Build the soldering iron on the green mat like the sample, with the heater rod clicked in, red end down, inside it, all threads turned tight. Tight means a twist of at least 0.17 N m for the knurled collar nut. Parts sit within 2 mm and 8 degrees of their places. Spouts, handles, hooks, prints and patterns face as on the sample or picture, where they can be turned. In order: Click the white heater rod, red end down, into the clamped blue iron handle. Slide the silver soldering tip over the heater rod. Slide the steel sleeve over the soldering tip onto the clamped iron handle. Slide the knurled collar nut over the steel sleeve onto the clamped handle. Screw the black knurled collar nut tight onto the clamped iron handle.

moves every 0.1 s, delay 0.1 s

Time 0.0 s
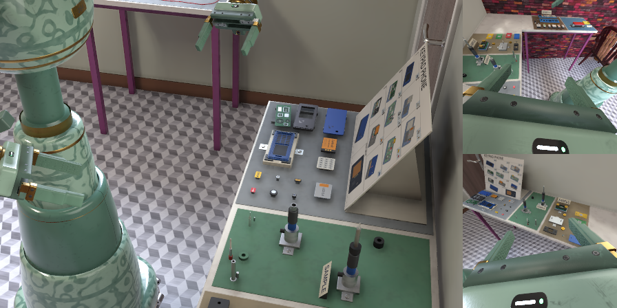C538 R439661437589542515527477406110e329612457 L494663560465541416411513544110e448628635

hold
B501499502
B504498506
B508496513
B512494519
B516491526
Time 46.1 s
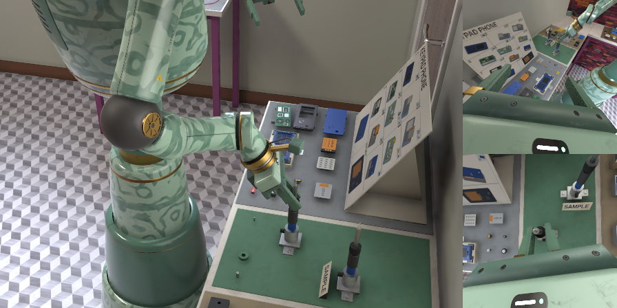C538 R535710481556583499499500400021e464627435 L532663604528541413404513476110e449628631

hold
hold
R499499499500500503500
R498500499500500508500
R499501500500500512500
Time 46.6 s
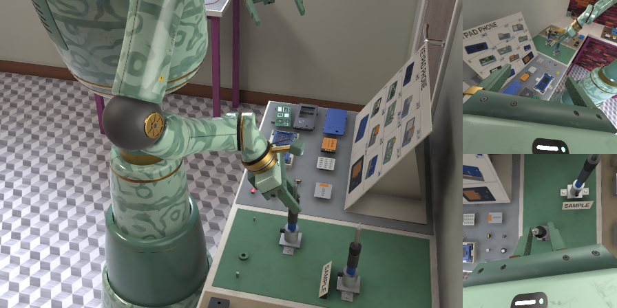C538 R535711481553584499499500400032e465627435 L532663604528541413404513476110e449628631

R499501500500500516500
R499500500500500519500
R498500500500499520500
R498500500501499519500
R498500500501500519500e524503502
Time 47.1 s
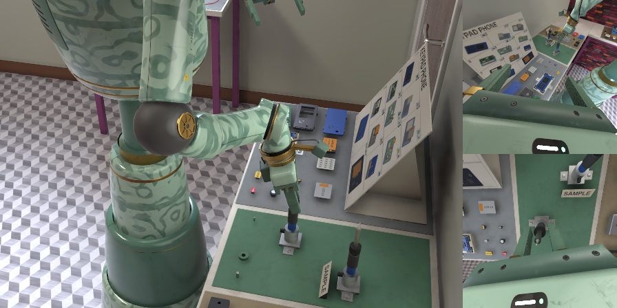C538 R534712481528596499499499400032e477627432 L532663604528541413404513476110e449628631

R498500500500501518500
R498499500500500515500
R498499500500494510500
R499500500500483505500
R500500500500470501500e514493494
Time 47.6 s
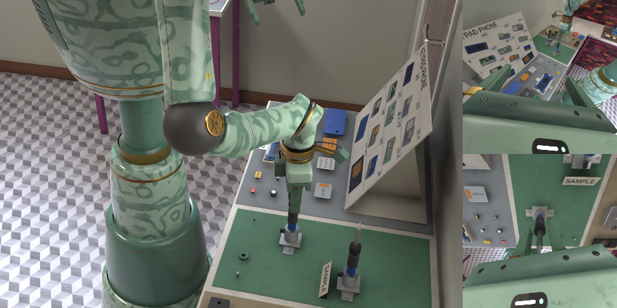C538 R533712481500600500506500400032e487628433 L532663604528541413404513476110e449628631

R500500500500458500500
R500500500500450500500
R500500500500448500500e520488492
R499499500500454500500
R499499500500463500500
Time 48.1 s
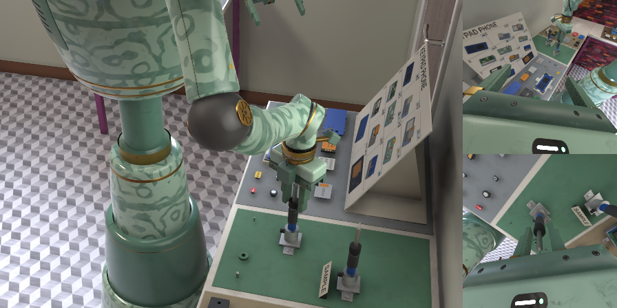C538 R533712481500600500572500430032e497622429 L532663604528541413404513476110e449628631

R500500500500476500500
R500500500500489501500
hold
hold
R500499500500501500492
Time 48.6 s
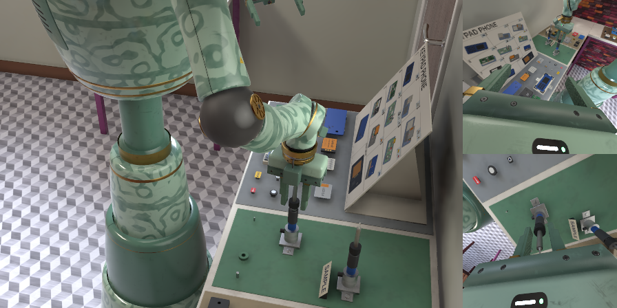C538 R533712481499600500593501463032e502620428 L532663604528541413404513476110e449628631

hold
R500500500500500500492
hold
R500500499500500500492
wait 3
R500501500500512500490e493504501
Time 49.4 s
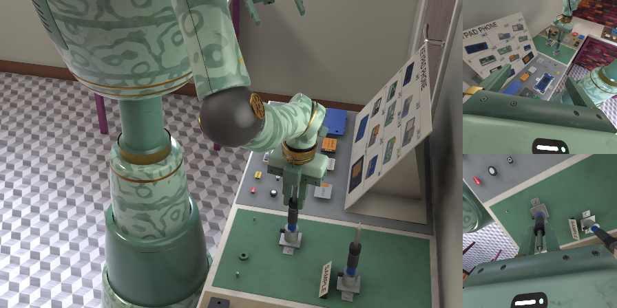C538 R533712481499600500593501462019e502619428 L532663605528541413404513476110e449628631

R500501500500526500500
R500501500500539499500
R500501499500549499500e479512507
R500501499500553500500
R500501499500554500500e476514512
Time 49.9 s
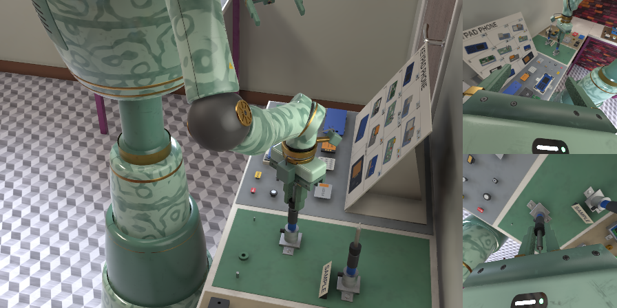C538 R533712481499600500561500421019e496623429 L532663604528541413404513476110e449628631

R500501499500555499500
R500501500500555500500e475515517
R500501500500554500500
R500501499499555500500e474516523
R500501499499555500500
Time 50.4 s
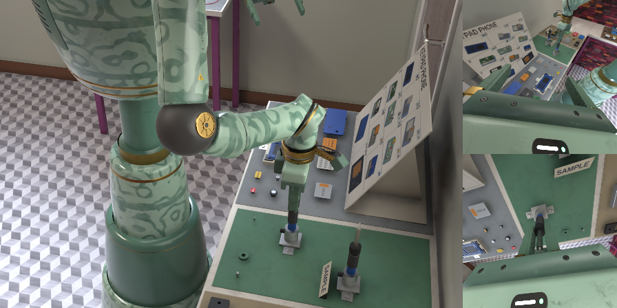C538 R533712481499600500477500403019e483630437 L532663604528541413404513476110e449628631

R500501499500554500500
R500501499500554500500e477513531
R499501499499555500500
R499501500499555500500
R499502500500553500500
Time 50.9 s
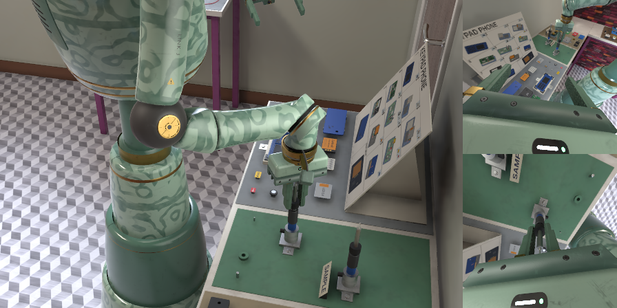C538 R534712482499600500403499478019e471637452 L532663605528541413404513476110e449628631

R499502500500554500500e486509542
R499501499500555501500
R499502500500554501500
R499502500500554500500e497502525
R499502500500554500500e500501511
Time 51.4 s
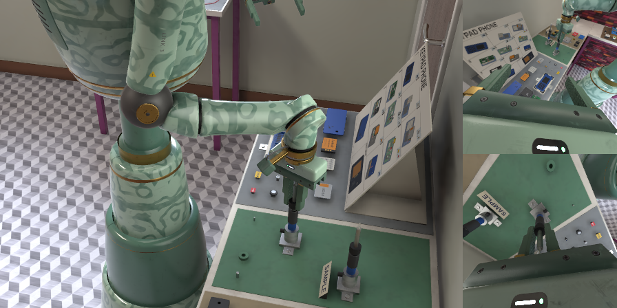C538 R534712482500600500428500569019e464641473 L532664605528541413404513476110e449628631

R500501500500554500500e501500501
R500501500500554500500e501500499
R500501500500554500500e501500500
R500501500500554500500e500501500
R500501500500554500500e500500501
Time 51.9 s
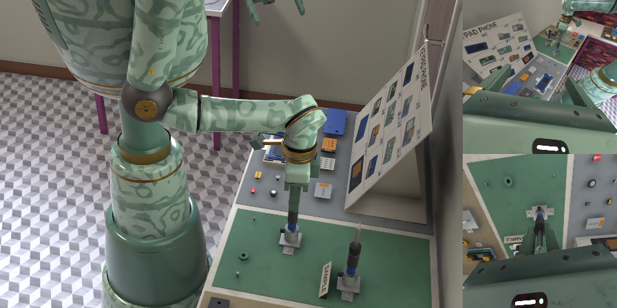C538 R534712482499600500519500598019e464642475 L532663604528541413404513476110e449628631

R500501500500554500500e500500499
R500501500500553499500e500500499
R500501500500554499500e500500496
R500501500500554500500e500500498
R500501500500554500500e500500501
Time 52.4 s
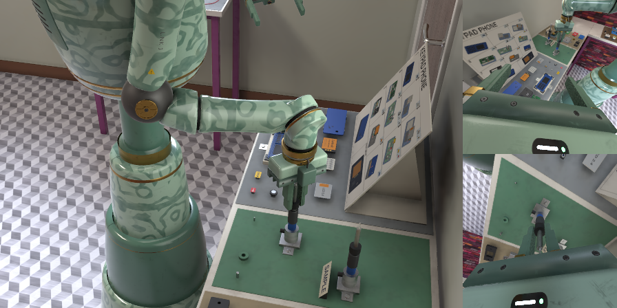C538 R534712482499600500589501546019e464642475 L532663604528541413404513476110e449628631

R500501500500555499500e500500502
R500501500500554500500e500500501
R500501500500552500500e501500498
R500501500499542500500e500500499
R500501500499524500500
